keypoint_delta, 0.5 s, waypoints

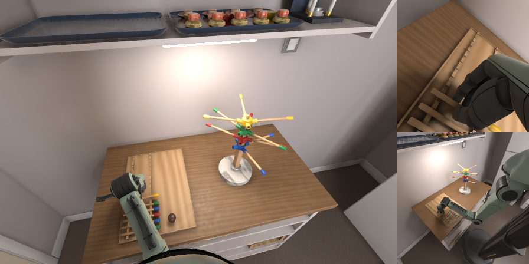R -284 776 383, 3 99 -15, -21 15 97, 5, tips 19 41 149, 30 65 150, 8 65 149, -13 50 69. Base. Head -11 43. Camera 821, 0 68 73, 100 0 0

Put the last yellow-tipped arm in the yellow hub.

R539448510527502527536497518t501511496i499495498m500495498r500501498
